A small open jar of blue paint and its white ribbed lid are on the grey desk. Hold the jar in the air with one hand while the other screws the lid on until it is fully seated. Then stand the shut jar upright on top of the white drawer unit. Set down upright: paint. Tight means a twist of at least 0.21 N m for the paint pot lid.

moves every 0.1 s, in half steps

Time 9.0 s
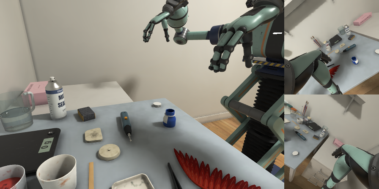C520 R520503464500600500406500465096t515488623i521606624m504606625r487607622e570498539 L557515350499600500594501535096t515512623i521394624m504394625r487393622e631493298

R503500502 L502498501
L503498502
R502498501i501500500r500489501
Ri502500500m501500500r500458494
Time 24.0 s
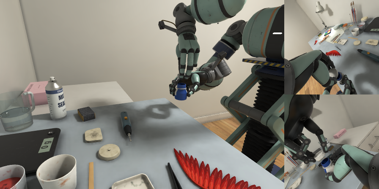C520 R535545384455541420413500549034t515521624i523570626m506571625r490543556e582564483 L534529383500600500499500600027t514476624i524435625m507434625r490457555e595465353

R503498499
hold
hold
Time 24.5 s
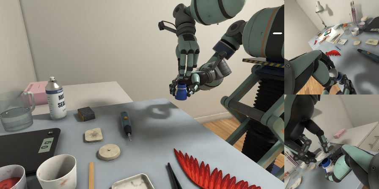C520 R535545384455541420413500549034t515521624i523570626m506571625r490543556e582564483 L534530383500600500499500600027t514476624i524435625m507434625r490457555e595466353

L503518499
L503516499e489532503
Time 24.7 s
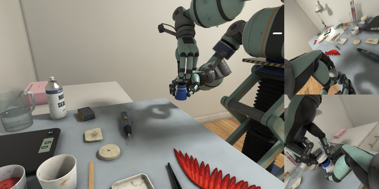C520 R535545384455541420413500549034t515521624i523570626m506571625r490543556e582564483 L534532382500600500499500600027t515476624i524435625m507434625r490457555e594467353

L503510499e489532503
hold
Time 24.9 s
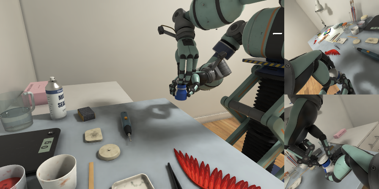C520 R535546384455541420413500549034t515521624i523570626m506571625r490543556e582564483 L534533382500600500499500600027t515476624i524435625m507434625r490457555e594469353

L503500502
hold
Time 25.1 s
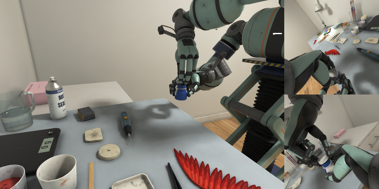C520 R535545384455541420413500549034t515521624i523570626m506571625r490543556e582564483 L534533382500600500499500600027t515476624i524435625m507434625r490457555e594469352

L503498502
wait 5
L504502500
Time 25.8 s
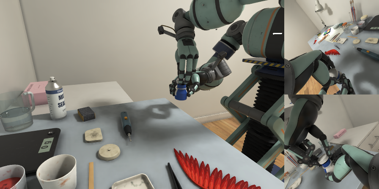C520 R535545384455541420413500549034t515521624i523570626m506571625r490543556e582564483 L534533382500600500499500600027t515476624i524435625m507434625r490457555e594469353

L504504500
L504506500
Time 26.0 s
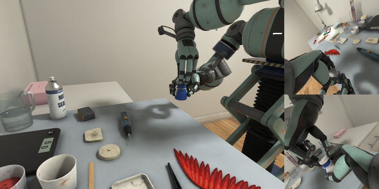C520 R535545384455541420413500549034t515521624i523570626m506571625r490543556e582564483 L534534382500600500499500600027t515476624i524435625m507434625r490457555e594470352

L504506500
L503508499
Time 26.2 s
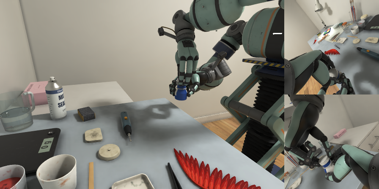C520 R535546384455541420413500549034t515521624i523570626m506571625r490543556e582564483 L534534382500600500499500600027t515476624i524435625m507434625r490457555e593470352

L502508501
Ri498485495 L503508502
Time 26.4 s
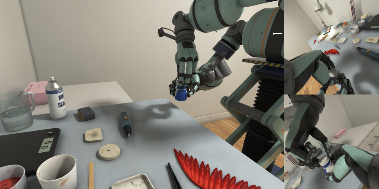C520 R535546384455541421413500549034t514521624i523570626m505571625r490543556e582564483 L534535382500600500498500600027t515476624i524435625m507434625r490457555e593471352

hold
hold
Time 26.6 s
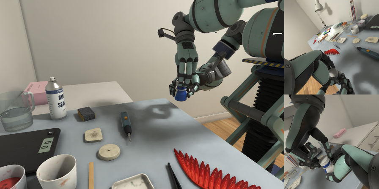C520 R535546384455541421413500549034t514521624i523570625m505571625r490543556e582564483 L534536382500600500498500600027t515476624i524435625m507434625r490457555e593471352

hold
L503496502
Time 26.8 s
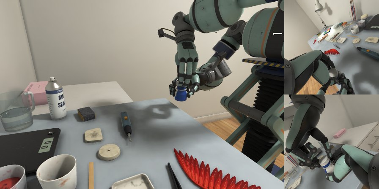C520 R535546384455541421413500549034t514521624i523570625m505571625r490543556e582564483 L534535382500600500498500600027t515476624i524435625m507434625r490457555e593471352

L503490502
L503488502500500500500
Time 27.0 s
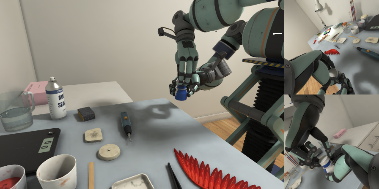C520 R535545383455541420413500549034t514521624i523570625m505571625r490543556e582564483 L534534382500600500499500600027t515476624i524435625m507434625r490457555e593470352

L504488500
hold
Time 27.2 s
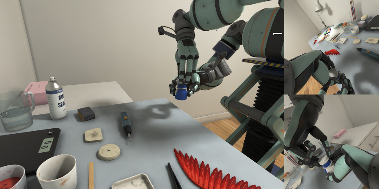C520 R535545384455541420413500549034t515521624i523570625m505571625r490543556e582564483 L534533382500600500498500600027t515476624i524435625m507434625r490457555e594470352

hold
L503498502
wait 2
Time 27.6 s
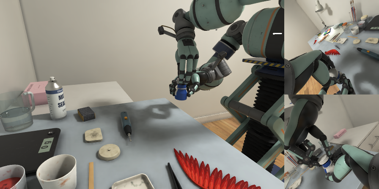C520 R535545384455541420413500549034t515521624i523570625m505571625r490543556e582564483 L534533382500600500499500600027t515476624i524435625m507434625r490457555e594470352

L503498502498500503500
L505500503494500506500
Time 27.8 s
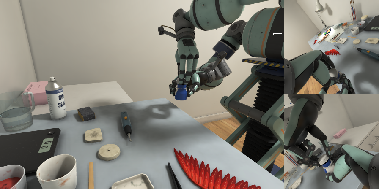C520 R535545384455541420413500549034t515521624i523570625m505571625r490543556e582564483 L534533382499600500498500600027t515476624i524435625m507434625r490457555e594470352

L505504503
L505506503499500502500
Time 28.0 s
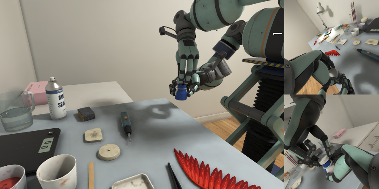C520 R535545384455541420413500549034t515521624i523570625m505571625r490543556e582564483 L534534383498600497499502600027t515476624i524435625m507434625r490457555e593470353

L504508500
L503508499
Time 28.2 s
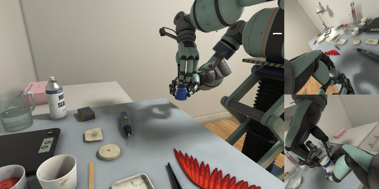C520 R535545384455541420413500549034t515521624i523570625m505571625r490543556e582564483 L534535383497600498499502600027t515476624i524435625m507434625r490457555e593470353

L503506499
L503506502
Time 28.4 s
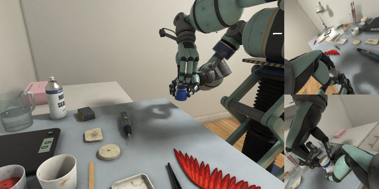C520 R535546384455541421413500549034t514521624i523570625m505571625r490543556e582564483 L534535382497600498499502600027t515476624i524435625m507434625r490457555e593470353

hold
hold
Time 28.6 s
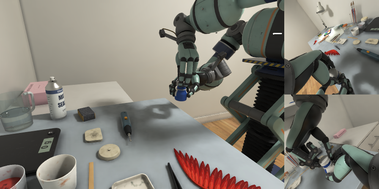C520 R535546384455541421413500549034t514521624i523570625m505571625r490543556e582564483 L534535383497600497499503600027t515476624i524435625m507434625r490457555e593471353

hold
L504496500
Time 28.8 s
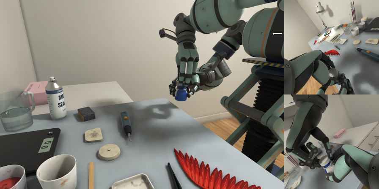C520 R535546384455541421413500549034t514521624i523570625m505571625r490543556e582564483 L534535383497600497499503600027t515476624i524435625m507434625r490457555e593471353

L504490500
L503488502
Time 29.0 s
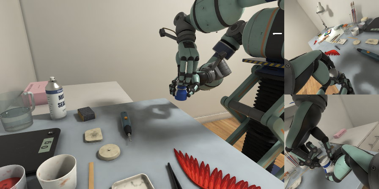C520 R535545383455541420413500549034t514521624i523570625m505571625r490543556e582564483 L534535382497600497499502600027t515476624i524435625m507434625r490457555e593470353

L503488502
hold
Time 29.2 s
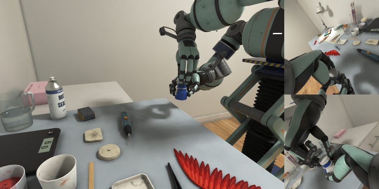C520 R535545384455541420413500549034t515521624i523570625m505571625r490543556e582564483 L534533383498600498499502600027t515476624i524435625m507434625r490457555e593470353

hold
hold
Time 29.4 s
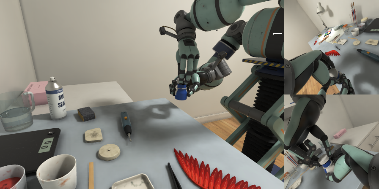C520 R535545384455541420413500549034t515521624i523570625m505571625r490543556e582564483 L534533383498600498499502600027t515476624i524435625m507434625r490457555e594470353

hold
L504500500
L504502500
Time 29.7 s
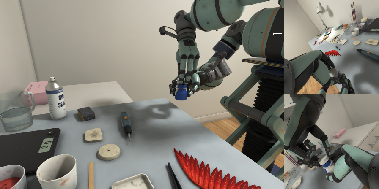C520 R535545384455541420413500549034t515521624i523570625m505571625r490543556e582564483 L534533383498600498499502600027t515476624i524435625m507434625r490457555e594470353

L503506499
L503508499
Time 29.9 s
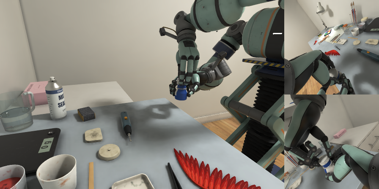C520 R535545384455541420413500549034t515521624i523570625m505571625r490543556e582564483 L534534382498600498499502600027t515476624i524435625m507434625r490457555e593470353

L504506500
L503506502
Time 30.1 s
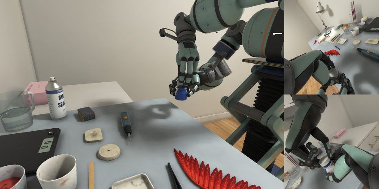C520 R535545384455541420413500549034t515521624i523570625m505571625r490543556e582564483 L535535382498600498499502600027t515476624i524435625m507434625r490457555e593471352

L503506502
hold
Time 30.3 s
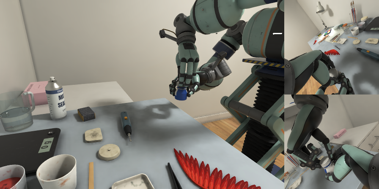C520 R535545384455541420413500549034t514521624i523570625m505571625r490543556e582564483 L534536383498600498499502600027t515476624i524435625m507434625r490457555e593471353

hold
hold
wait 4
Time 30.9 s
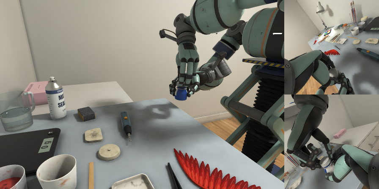C520 R535545384455541420413500549034t514521624i523570625m505571625r490543556e582564483 L534536382497600498499502600027t515476624i524435625m507434625r490457555e593471353

R501498503500490500500 L503500502500516500500
R498498503500478500500 L503500502500536500500e505496484
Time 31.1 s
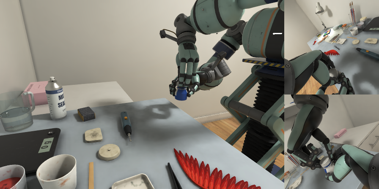C520 R535546384458541419411500547034t515521624i523570625m505571625r490543556e582564484 L534536383497600498504503600027t516476625i524435625m507434625r490457555e593471352

R496498502500464500500 L502500501500552500500t501471490i497516494m499512495
R495498501500456500500e465460573 L502500501501564498500
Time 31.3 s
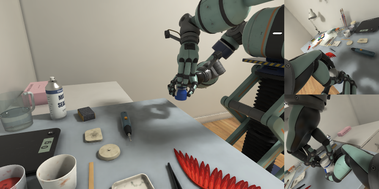C520 R535546384468541415406500535034t515521624i523570625m505570625r490543556e580561491 L534536383497600498522503597027t516476625i524434625m507434625r490457555e595468348

R493498503500452500500 L503500502501570498500
R493498503500454500500 L503500502502568501500e524494449
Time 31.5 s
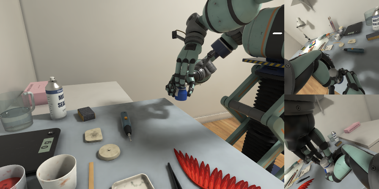C520 R534546384484541410402500518034t515521624i523570625m505570625r490543556e576556499 L534536383497600499547503588027t516476624i523434625m506434625r490457555e598467343

R495498504500466500500 L503500502502552501500
R498498503498476499500 L504498500500534500500
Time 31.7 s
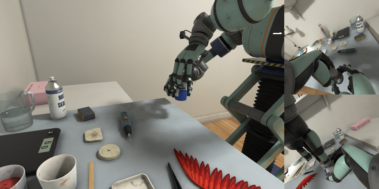C520 R534546384496541409400500504034t514521624i523570625m505570625r490543556e573552505 L534536383496600500565503576027t516476624i523434625m506434625r490457555e600465338

R499498502498482499500 L504498500501526498500
R499498502500484500500 L503500502501524498500
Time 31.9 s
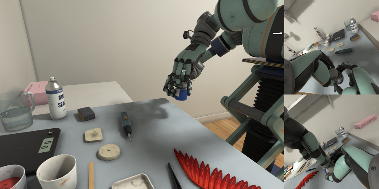C520 R534545384502540408400500497034t514520624i523569625m505570625r490543556e572549507 L534536383497600500572503569027t516476624i523434625m506434625r490457555e602465336

R499500502502484501500 L503500502500522500500t500472491
R497500501500482500500 L504500500502526501500
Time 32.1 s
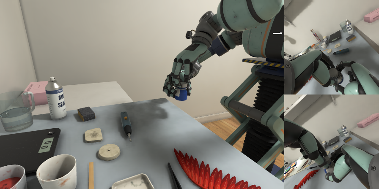C520 R534546384508541409400500491034t514520624i523569625m505570625r490543556e571547509 L534536383497600500578503563027t516476624i523434625m506434625r490457555e603466334

R497498501500470500500 L503500502502544501500
R496500500500460500500e451416519 L502500501500558500500e521516457
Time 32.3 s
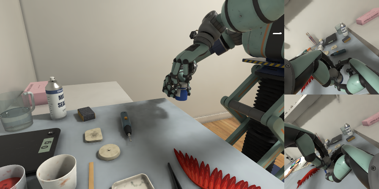C520 R534546384517541410402500481034t514520624i523569625m505570625r490543556e568542511 L534537383497600501587503550027t515476624i523434625m506434625r490457555e605466329

R495498501500470500500 L503498499500544500500
R496498502501484498500 L503498499502524501500
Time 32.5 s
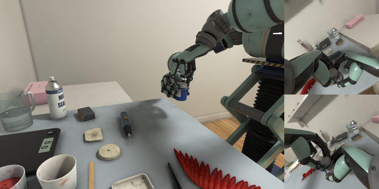C520 R534545383528540413405499469034t514520624i523569625m505570625r490543556e564534514 L534537383497600501594503533027t515476624i523434625m506434625r490457555e607466326

R501498503501490498500 L503498502501514498500
R502498501500492500500 L503498502500512500500
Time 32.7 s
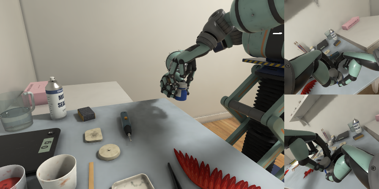C520 R534545384532540414406500465034t514520624i523569625m505570625r490543556e563531514 L534536383497600502596502528027t515476624i523434625m506434625r490457555e608467324

R502500501500492500500 L504500500500512500500
R503500499501490498500 L504500500500512500500t500472491
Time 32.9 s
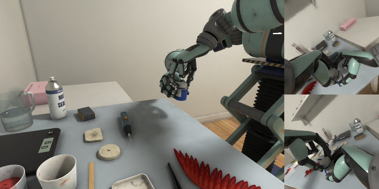C520 R534545384534540415407500462034t514520624i523569625m505570625r490543556e562529514 L534537383497600502597502523027t515476624i523434625m506434625r490457555e609467323

R502498501502490501500 L503498502500512500500
R504498500502492501500 L503498502500514500500
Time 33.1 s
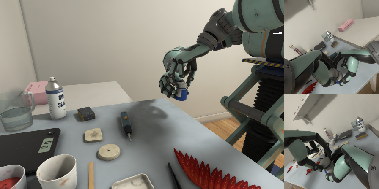C520 R534545384537540417409500459034t514520624i523569625m505570625r490543556e560526514 L534536383497600502598502519027t514476624i523434625m506433625r490457555e609468322

R507500500501490498500 L503500502500514500500
R507500500501490498500 L504500500500512500500
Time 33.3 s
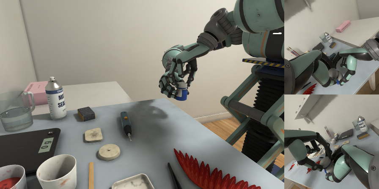C520 R534545384540541418410500456034t514520624i523569625m505570625r490543556e559522514 L534537383497600502599502513027t513476624i523434625m506433625r490457555e610468321

R507498497500490500500 L503498499502512501500
R523498486498486499500t505529492i499486497m500487495e465424465 L503498499502514501500
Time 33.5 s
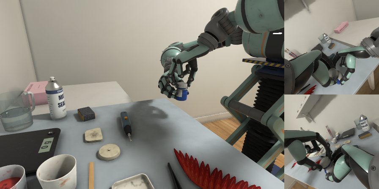C520 R534545383543541420412500452034t514520624i523569625m505570625r490543556e557518514 L534537383497600502600502509027t513476624i523434625m506433625r490457555e611469320

R530500481498486496500e459398452 L503498502500514500500
R518500494499490497500e462378447 L502498501500512500500
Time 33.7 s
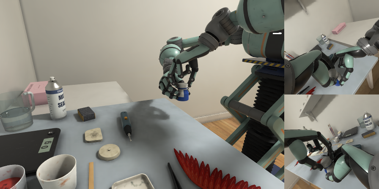C520 R535546382548539421414500448034t514521624i523570625m506571625r490543556e554509511 L535537383498600502600502504027t512477624i523435625m506434625r490457555e612469319

R497498510502496501500e471376447 L499498502501512503500e497508501
R492496509501498503500e481402446 L500498504501514503500t504470491i499514496
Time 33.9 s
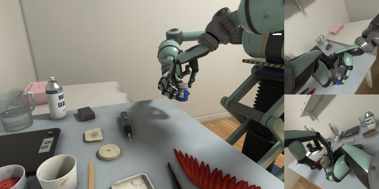C520 R534546383549539422415500447034t515521625i524570625m506571625r490543556e551497508 L534537383498600502600502499027t511476624i523435625m506434625r490457555e612469319

R498494503501496503500e485434447 L502496504502514501500
R503500502503492499500e489450449 L506502501500512500500
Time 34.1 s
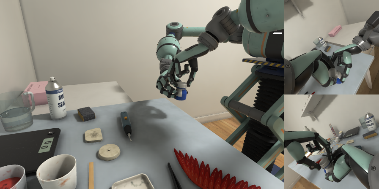C520 R533545384550540423416499445034t515520625i524569625m506570624r490543556e551491505 L534536383498600503600503494027t512475624i524434625m506432625r490457555e613469318

R504498500503490499500 L504502500500512500500t504473491i498516494m500515494
R503500499500492500500 L504504500500514500500
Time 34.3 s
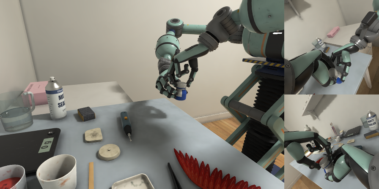C520 R533546384553540425418500442034t516520625i524569625m506570624r490543556e550487502 L534536383498600503599503489027t512475624i524434625m506432625r490457555e613469317

R503496499500492500500 L504500500500514500500
R504498500501490498500 L506502501498514499500
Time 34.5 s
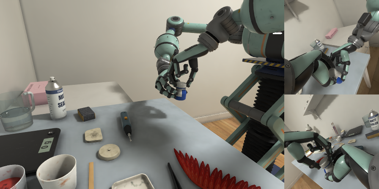C520 R533545384555540427420499440034t516520625i524569625m506570624r490543556e550484500 L534536383497600503599503484027t512475624i524435625m507432625r490457555e614470316

R501498498500480500500e492472432 L506502501499528497500
R499498495500466500500e491482418 L506504501499548497500t505473491i497516495m499515495
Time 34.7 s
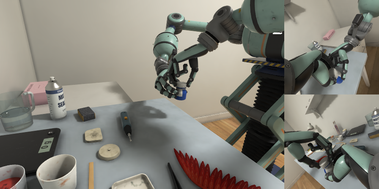C520 R533545384559540430424499435034t516520625i524569625m506570624r490543556e549481496 L534536383498600503597502474027t512475624i524435625m507432625r490457555e614470316

R497498493503460499500t503530491i498486496m500488496e491498415 L504502500501560498500
R499498495503458499500e492518420 L504502500503562499500e494556487
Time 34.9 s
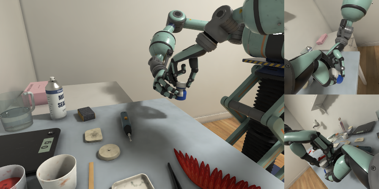C520 R533545383569540440435499424034t515520625i524569625m506570624r490543556e549479489 L534536383499600503589502454027t513475624i524434625m506432625r490457555e615472314

R499498497501460498500e492536425 L508502502500560500500e487578490
R501500498501466498500e493546435 L508504502500552500500
